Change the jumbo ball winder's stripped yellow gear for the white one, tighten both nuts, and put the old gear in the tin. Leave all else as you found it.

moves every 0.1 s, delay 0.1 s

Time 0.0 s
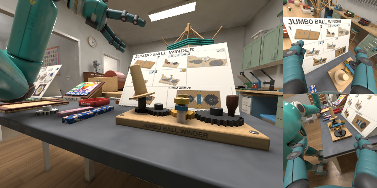C504 R572481268419538545554518582126t500425646i512574647m488574647e622505182 L489456346582535544553481417126t500575645i512426647m488426647e405499326 E537504

hold
R500498500 L500498500
R500493500e500493499 L500493500e498493498
R500487500e500486499 L499487499e496486497
R500481500e499480499 L499481499e496480497
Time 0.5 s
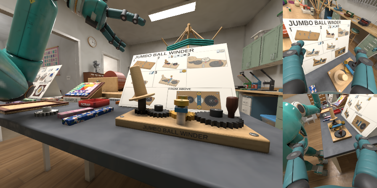C504 R572479268419538545554518582126t500425646i512574647m488574647e622505182 L489454346582535544552481417126t500575645i512426647m488426647e404499326 E537504

R500477499e500477499 L500477499e496476497
R500471499501500499500e500473500 L500471500501500499500e496470498
R499474500e500475501 L500472500e496472498
R499476500e499477500 L499476499e497475498
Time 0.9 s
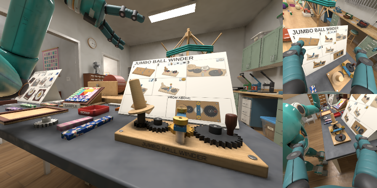C504 R570476267419538544553517583126t500425646i512574647m488574647e621503182 L486451344582534545553482417126t500575645i512426647m488426647e400496323 E537504

R500479500e498479499 L499480499e498479497
R500479500e498479499 L500479500e498479497
R500480500e497479498 L500479500e498479496
R499478500e497476498 L500477499501500500500e497476496
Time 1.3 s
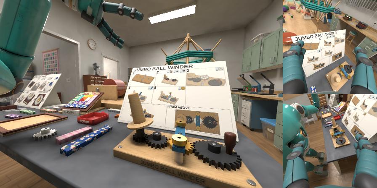C504 R573478262418538544553517583126t500425646i512574647m488574647e624504178 L489453339582534546554481418126t500575645i512426647m488426647e402497316 E537504

R499479499501500500500e496477498 L499478499e496478495
R500478499e496478498 L499479499e496477494
R500479500e495477499 L500479499e496478494
R500479500500500499500e495476499 L500479500e496477493
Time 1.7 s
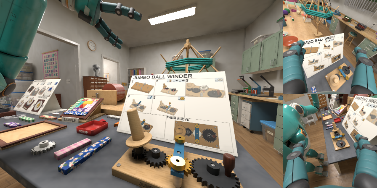C504 R570477264419537545553516583126t500425646i512574647m488574647e618503178 L486452341583534545553482417126t500575645i512426647m488426647e398496317 E537504

R500480500e494476498 L500479500e495477492
R500480500e493477498 L499479500e494476491
R499481500e491477498 L500480500e493475490
R500486501499500501500e489479497 L501486501e492478488
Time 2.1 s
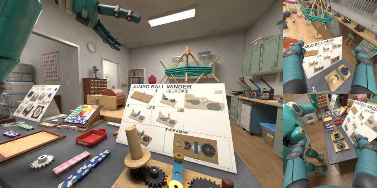C504 R567484263419538545554516583126t500425646i512574647m488574647e613508177 L484458341583533545552482417126t500575645i512426647m488426647e394501315 E537504

R501493502e489485497 L502494502499500501500e492483487
R501501502498500501500e493494499 L502501503498500501500e493490492
R501504501e498501500 L502504503e496496497
Le499499500
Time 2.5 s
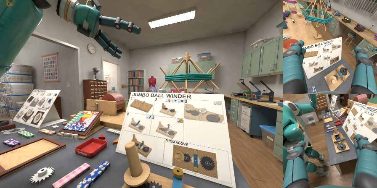C505 R570492264418537544553519583126t500425646i512574647m488574647e612512177 L487467342582536545553481417126t500575645i512426647m488426647e393503309 E537504

R500496500
hold
L499499499
L499499499500500500500 E488509
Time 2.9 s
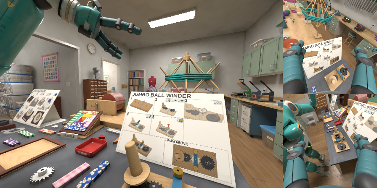C505 R570492264418538544553519583126t500425646i512574647m488574647e612512177 L487466342582535545553481417126t500575645i512426647m488426647e392503309 E537504

E462529
E428554
E400575
L500499500 E388584
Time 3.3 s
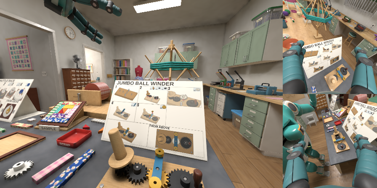C510 R564487271413538532541519589126t500425646i512574647m488574647e617508191 L471462337575535556564481425126t500575645i512426647m488426647e381499292 E526512

E395579
E422560
hold
hold
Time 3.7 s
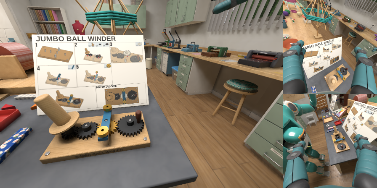C529 R538478295408538493500518598126t500425646i512574647m488574647e620499244 L426453316545535582589481459126t500575645i512426647m488426647e364490237 E502530

L500499500
hold
hold
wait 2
B499501504
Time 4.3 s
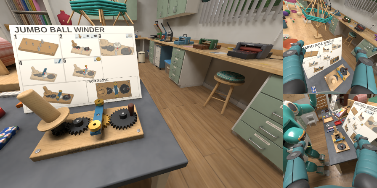C532 R533480301408538487493518598126t500425646i512574647m488574647e619501255 L420455314539535585592481465126t500575645i512426647m488426647e364492231 E500532

B496506517
B491512535
B487518550
B485520557
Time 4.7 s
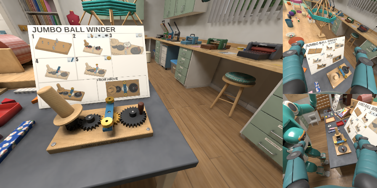C533 R528480299408537486492519598126t500425646i512574647m488574647e616501253 L415455311538536585592482466126t500575645i512426647m488426647e360491230 E500532

B485520556
B488516546
B492510530
hold
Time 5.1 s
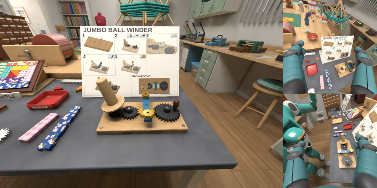C532 R537480297409538485492518598126t500425646i512574647m488574647e624501252 L423455308538535585592481466126t500575645i512426647m488426647e369492227 E500532

hold
hold
hold
hold
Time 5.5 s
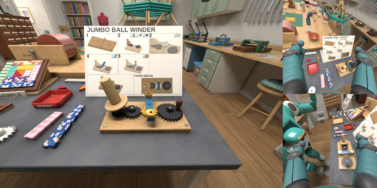C532 R531477294408538487493518598126t500425646i512574647m488574647e616498249 L418452307539535585592481465126t500575645i512426647m488426647e361489224 E500532

hold
hold
hold
R497505500t500506500i500494500m500494500 L502505500t500494500i500506500m500506500
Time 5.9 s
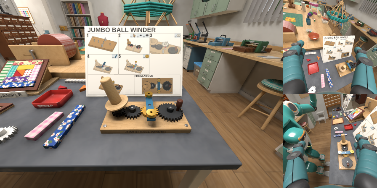C532 R531477294408538487493518598126t500425646i512574647m488574647e616498249 L418452307539535585592481465126t500575645i512426647m488426647e361489224 E500532

R494510500499500499500t500512500i500488500m500488500 L503511500499499499500t500488500i500512500m500512500
R490516501499501496500t500511500i500489500m500489500 L505518501497499499500t500488500i500512500m500512500
R487520502499501492500t500509499i500490499m500490499 L507523501496498500500t500490500i500511500m500511500
R485523502500501488500t500507500i500489500m500489500 L510532502493496502500t500493500i500511500m500511500
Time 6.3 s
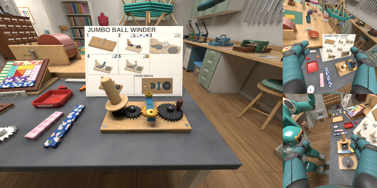C532 R528482295410541487495520598108t500437646i512562647m488562647e615499249 L419458307539537584592480467108t500563646i512438647m488438647e361491224 E500532

R484524502500501484500t500506500i500489500m500489500 L512539502489495505500t500495500i500511500m500511500
R485523501501501482500t500506500i500488500m500488500 L513540502486495507500t500495500i500511500m500511500
R486521501501501482500t500507500i500489500m500489500 L512537502486494508500t500494500i500511500m500511500
R488519501501501482500t500507500i500489500m500489500 L511536502486493508500t500492500i500511500m500511500e500478517
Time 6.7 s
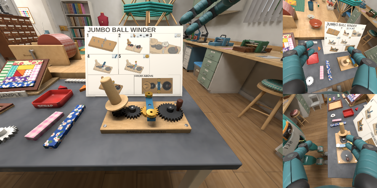C532 R521493295422561488501520598086t500445646i512548647m488548647e613494254 L424474308529554579596482477087t500556646i512452647m488452647e361488224 E500532

R489518501502501483500t500508500i500488500m500488500 L511534502486493508500t500491500i500511500m500511500e503481523
R489517501502502483500t500509500i500488500m500488500 L511534502486493509500t500491500i500512500m500512500e507485528
R489517501502502482500t500509500i500488500m500488500 L511536502487493509500t500491500i500512500m500512500e512493532
R489516501502501482500t500509500i500488500m500488500 L512539502488493508500t500492500i500512500m500512500e516505533
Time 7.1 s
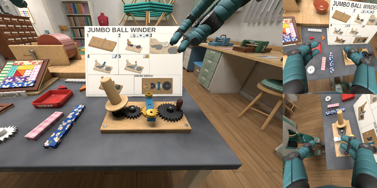C532 R517501296440579491508517598063t500455646i512534647m488534647e608488262 L429490308513572569599492490063t500545646i512465647m488465647e362480233 E500532

R489518501502501482500t500510500i500495500m500495500 L513541503489493506500t500491500i500506500m500506500
R489517502502502483500t500512500i500495500m500495500 L512534502492494504500t500489500i500506500m500506500
R489519501502502483500t500512500 L509528501495496502500t500488500
R488520500502502482500t500504499i500495499m500495499 L506520500498497501500t500496499i500504499m500504499
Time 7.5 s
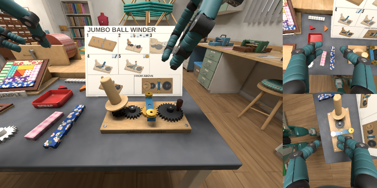C532 R513509297462592494514512598042t500467646i512526647m488526647e599483271 L434506309501581558600499500042t500534646i512474647m488474647e369484246 E500532

R488521500503502482500t500517495i500485496m500485496 L504514500t500483495i500514496m500514496
R487524501503502483500t500505499i500497499m500497499 L502507500t500496499i500502499m500502499
R488527501502502483500t500515496i500491498m500491498 L501503500500500499500t500486496i500508497m500508497
R489527500502502486500t500496502i500507502m500507502 Lt500503502i500493502m500493502
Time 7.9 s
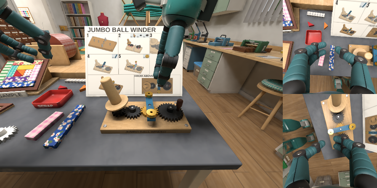C532 R508520298487599498520504598021t500479644i512517645m488517645e587481278 L435511309499582557600500502023t500522644i512482645m488482645e371488247 E500532

R491525500502502491500
R495520500501502495500
R497515500
R499508500
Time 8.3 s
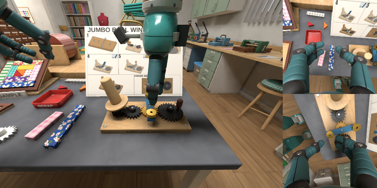C532 R506529298500600500523500597030t500476645i512523647m488523647e577483281 L435511309500582557600499502030t500524645i512477647m488477647e371488247 E500532

hold
R500500500
hold
R500501500500503500500
R499505501500519500500
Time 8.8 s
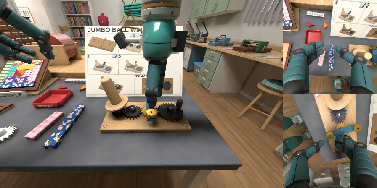C532 R505531298500600500523500597031t500476645i512523647m488523647e577484281 L435511309500582558600499502031t500524645i512476647m488476647e371488247 E500532

R498509501500537500500
R498511500501546500500
R498512500501547499500
R499513500500548500500e497512497
